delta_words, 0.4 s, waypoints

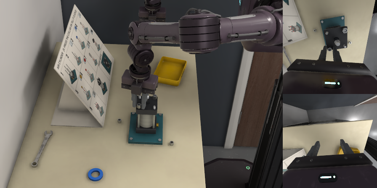R 62 1049 1631, 0 100 0, 100 0 -4, 69. L 10 1000 1120, 0 100 0, 96 1 -29, 20. Base. Camera 1995, 1 65 76, 100 -2 0

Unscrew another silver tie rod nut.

R right 0 L near 1 tipaway 0 close 20 B500500500
